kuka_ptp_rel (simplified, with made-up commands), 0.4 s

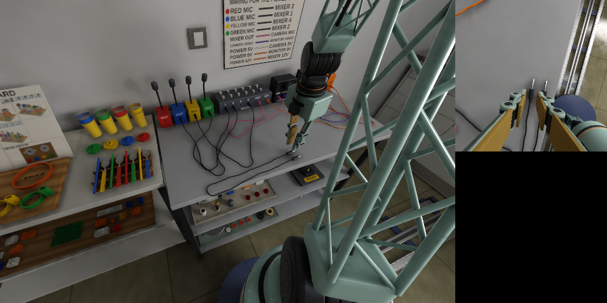R joints 31 18 135 -7 25 59, 455 -280 74, 1 -7 -100, -99 -11 0, 25. Torso joints 29. Base. Head -22 47. Camera 53 181 607, 63 -25 -74, -37 -93 0

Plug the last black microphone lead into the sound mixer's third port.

PTP_REL {A1 -0.60, A2 3.39, A3 2.03, A4 -2.03, A5 -5.35, A6 2.77}
